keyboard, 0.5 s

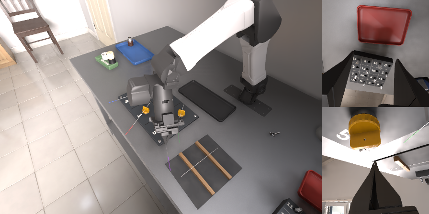R 9 458 250, 10 79 -60, 98 4 21, 0. L 432 357 77, -4 100 1, 59 4 -81, 75. Camera 496, -1 75 66, 100 1 0

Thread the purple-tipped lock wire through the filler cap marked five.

R> d1 r2 w5
